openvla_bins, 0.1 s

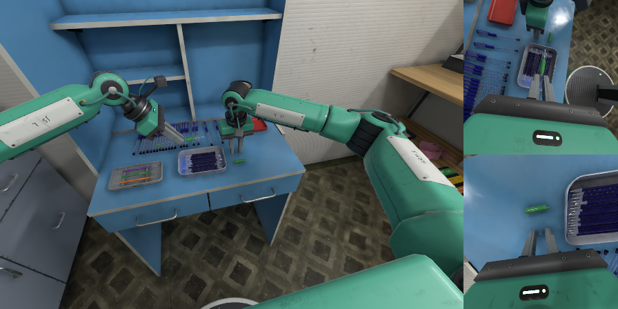R 15 -19 706, 1 72 70, -97 18 -17, 20. L -159 -48 570, 55 48 68, 26 68 -69, 8. Base. Camera 498, 0 -71 -70

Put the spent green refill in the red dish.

128 119 119 127 129 130 46 128 128 128 128 128 128 0 128 128 128
